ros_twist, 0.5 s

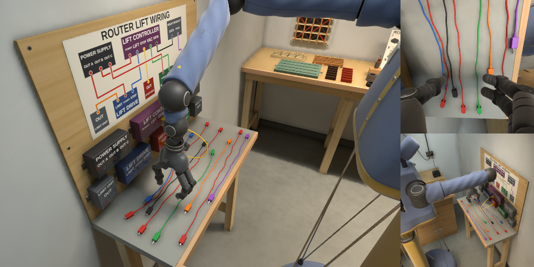R 685 147 80, 8 8 -99, -98 18 -7, 75, tips 0 -57 177, 15 41 171, -15 40 170. Base. Camera 335 681 768, 33 -74 -58, -91 -40 0

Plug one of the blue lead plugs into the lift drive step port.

twist: {linear: {x: 0.024, y: 0.002, z: -0.001}, angular: {x: 0.01, y: 0.02, z: -0.07}}
gripper: {position: 0.038}
thumb: {thumb_x: 0.000, thumb_y: 0.036, thumb_z: -0.036}
index: {index_x: 0.000, index_y: -0.028, index_z: -0.011}
middle: {middle_x: 0.000, middle_y: -0.027, middle_z: -0.009}
cmd_vel: {linear: {x: 0.000, y: 0.000}, angular: {z: 0.000}}
